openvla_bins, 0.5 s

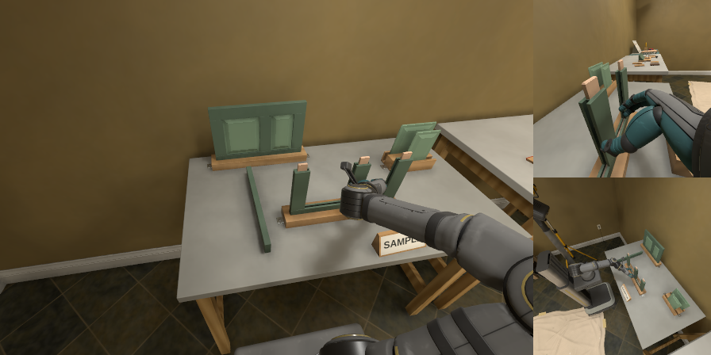R 282 20 719, -7 -5 100, 99 -10 7, 56, tips 13 5 104, 18 74 105, 4 73 106. Base. Camera 661, 0 -74 -67

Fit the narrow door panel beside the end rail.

125 102 92 108 145 70 112 128 135 128 128 121 128 128 120 128 128 128 128
